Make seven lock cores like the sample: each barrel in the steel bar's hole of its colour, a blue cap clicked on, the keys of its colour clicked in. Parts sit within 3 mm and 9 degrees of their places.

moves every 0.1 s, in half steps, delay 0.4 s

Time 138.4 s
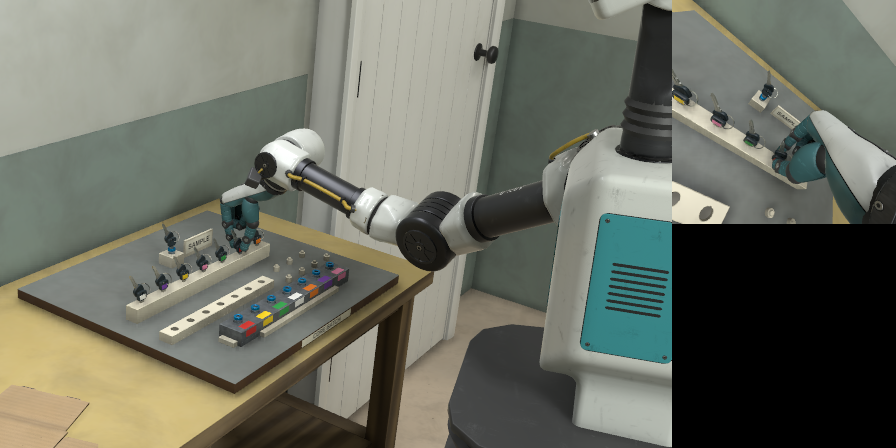C522 R474676651500600500416500554001t515534625i516556626m506544575r490540566l479539559e553636584

R503456498m500500497r500500497l501501498
R504446495i502488496m500500497l500500498
R512450489500502500500m500500497r500500497l500500498
R523464473m500500497l500500498
R531482445500502500500m500500497r500501497l500501498
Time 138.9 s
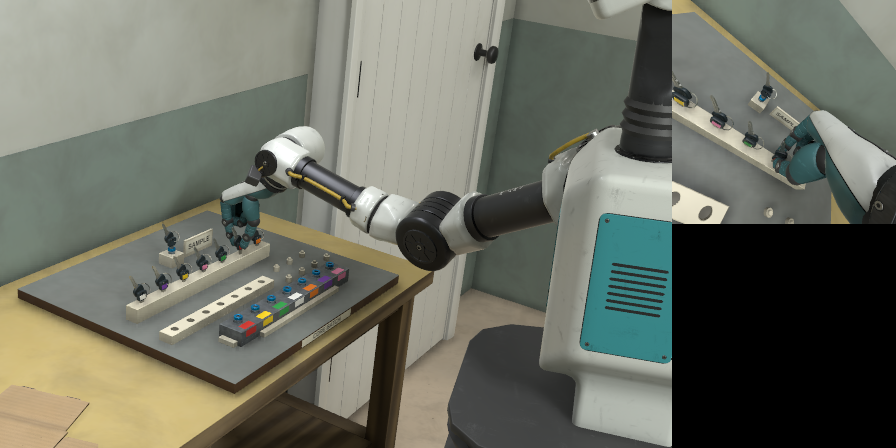C522 R474672651500600500416500554000t515536624i517556625m506544570r490540562l479539556e553635584

R531492415500504500500
R517498395499504498500m500500497r500501498l500501498
R497498388499504498500
R478498387499504498500
R471498387497506500500t502512496m500501499r499501499l500501499
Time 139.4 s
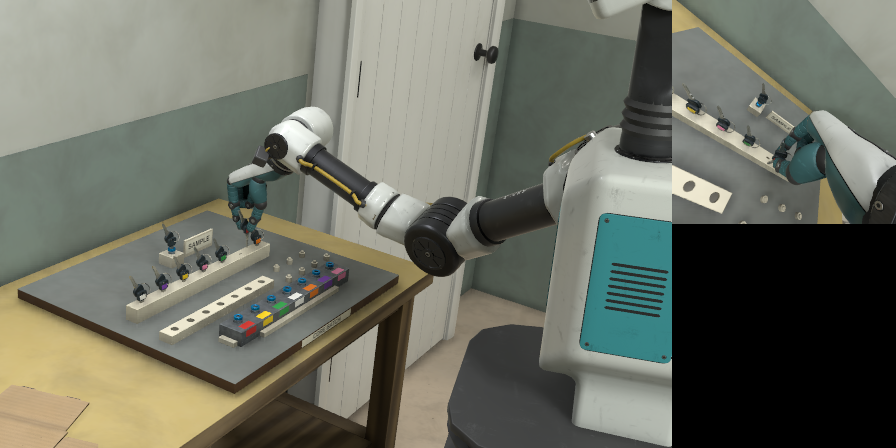C522 R479665644500600501416499555000t515536624i517556626m506544566r490540558l479540553e561644583

R471498387497506500500
R474496387500504500500
R483496386500504500500r500502499
R494496388500504500500
R515498402499504498500
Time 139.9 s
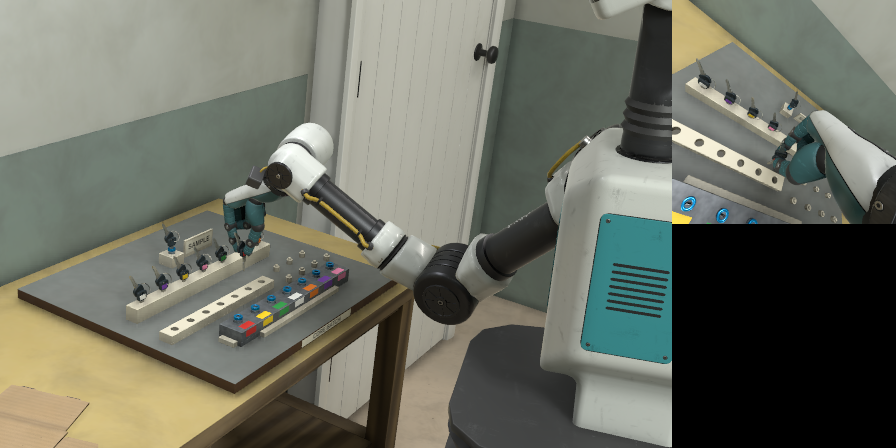C522 R476665614500600500419500559000t515536624i517556626m507545563r490542556l478542551e558654565

R531496425499504498500
R530500456
R517504480
R507506492t503511496
R502504496
